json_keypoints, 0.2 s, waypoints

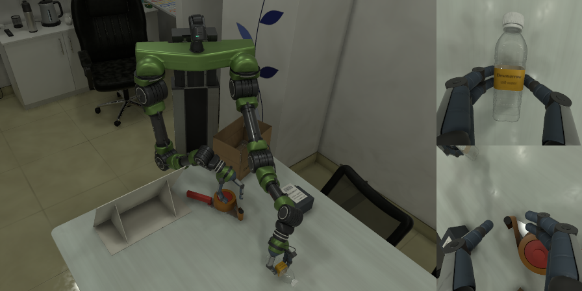R 490 119 891, 46 25 -85, -16 -92 -36, 54, tips 0 -36 146, 12 35 146, -12 35 147. L 815 262 811, 21 12 -97, 48 -88 0, 40, tips 0 28 145, 12 -29 146, -12 -29 147. Base. Camera 1646 -131 2131, -77 12 -62, 13 99 2
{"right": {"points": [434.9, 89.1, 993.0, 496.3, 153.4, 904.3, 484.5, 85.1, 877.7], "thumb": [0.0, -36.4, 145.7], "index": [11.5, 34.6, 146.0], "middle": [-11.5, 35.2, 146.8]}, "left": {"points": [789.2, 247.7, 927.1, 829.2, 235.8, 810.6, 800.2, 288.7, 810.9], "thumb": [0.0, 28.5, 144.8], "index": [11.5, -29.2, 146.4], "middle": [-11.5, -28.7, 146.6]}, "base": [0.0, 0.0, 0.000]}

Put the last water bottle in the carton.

{"right": {"points": [434.8, 88.9, 992.9, 496.3, 153.4, 904.3, 484.4, 84.9, 877.6], "thumb": [0.0, -36.9, 145.8], "index": [11.5, 34.9, 146.1], "middle": [-11.5, 35.1, 146.9]}, "left": {"points": [789.3, 247.6, 945.7, 825.6, 242.0, 829.2, 803.5, 282.2, 829.4], "thumb": [0.0, 19.8, 142.9], "index": [11.5, -22.3, 144.9], "middle": [-11.5, -21.8, 145.1]}, "base": [0.1, -0.1, 0.000]}
